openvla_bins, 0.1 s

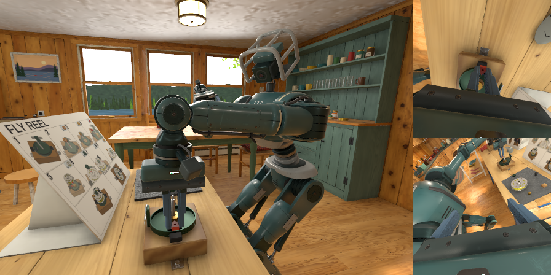R 12 -173 1035, 24 58 -78, -96 25 -11, 110. L -62 162 381, -1 98 19, -97 4 -24, 13. Base. Camera 305, 1 -98 -18

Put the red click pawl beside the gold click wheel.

128 128 128 128 128 128 255 127 128 132 128 128 128 0 128 128 128
